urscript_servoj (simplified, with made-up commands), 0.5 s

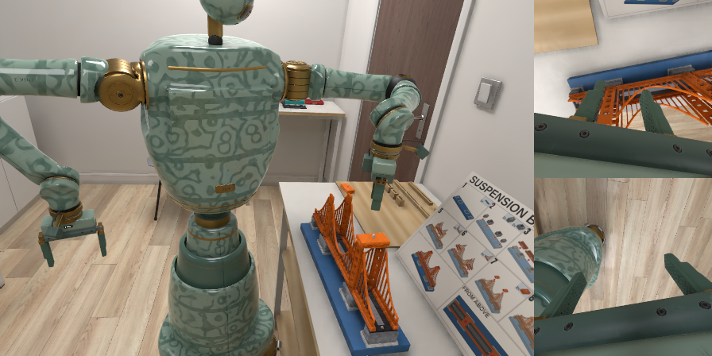R joints -6 101 -57 138 41 -47 85, 152 -398 790, 0 0 -100, 0 -100 0, 110. L joints 95 66 -91 119 120 -107 137, 420 308 977, 2 2 -100, 77 -63 0, 50. Torso joints 325. Base. Camera 965 -249 1376, -81 38 -44, 40 92 5
right: servoj([-0.1120, 1.7628, -1.0018, 2.4002, 0.7168, -0.8124, 1.4887])
right: rq_move(0)
left: servoj([1.6553, 1.1578, -1.5840, 2.0769, 2.0917, -1.8602, 2.3958])
left: rq_move(140)
set_torso([0.325])
set_base([0.000, 0.000, 0.0000])

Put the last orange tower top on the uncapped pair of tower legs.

right: servoj([-0.1121, 1.7622, -1.0012, 2.4001, 0.7177, -0.8141, 1.4886])
left: servoj([1.4754, 1.6100, -1.5908, 2.3336, 1.8972, -1.6634, 1.7795])
